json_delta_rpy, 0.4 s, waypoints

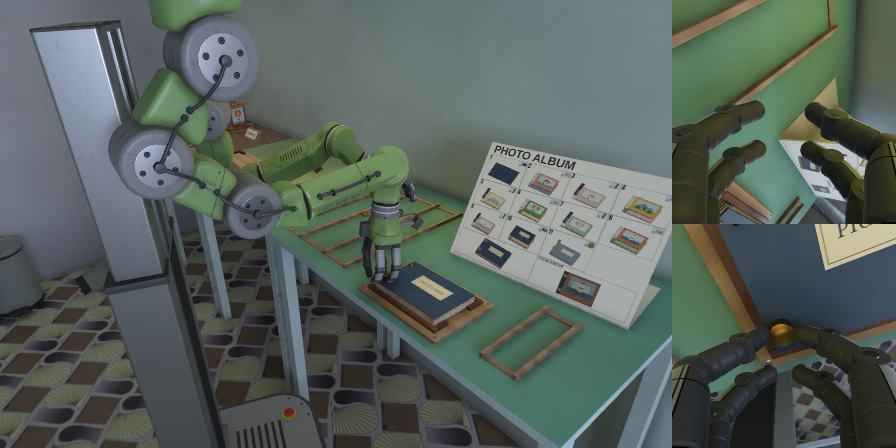R 371 -108 49, -9 0 -100, 1 -100 0, 17, tips 18 -17 147, 18 15 147, -18 14 146, -18 -14 146. L 523 107 110, 67 -14 -73, 74 -3 68, 30, tips 18 23 146, 18 -23 146, -18 -23 146, -18 23 147. Base. Camera 68 -895 611, 23 86 -46, 96 -28 -5

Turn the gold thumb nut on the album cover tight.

{"right": {"position": {"x": 0.8, "y": 2.2, "z": -0.1}, "rotation": {"roll": 0.4, "pitch": -0.1, "yaw": -6.7}, "grip": 0.00, "thumb": {"thumb_x": 0.0, "thumb_y": 20.6, "thumb_z": -9.7}, "index": {"index_x": 0.0, "index_y": -28.3, "index_z": -15.2}, "middle": {"middle_x": 0.0, "middle_y": -25.2, "middle_z": -13.3}, "ring": {"ring_x": 0.0, "ring_y": 25.9, "ring_z": -13.2}}, "left": {"position": {"x": 0.0, "y": -0.1, "z": 0.1}, "rotation": {"roll": -0.1, "pitch": 0.0, "yaw": 0.0}, "thumb": {"thumb_x": 0.0, "thumb_y": -0.6, "thumb_z": -0.2}, "index": {"index_x": 0.0, "index_y": -0.3, "index_z": 0.1}, "middle": {"middle_x": 0.0, "middle_y": -0.3, "middle_z": 0.1}, "ring": {"ring_x": 0.0, "ring_y": 0.3, "ring_z": 0.1}}, "base": {"forward": 0.1, "left": 0.1, "turn_left": 0.0}}
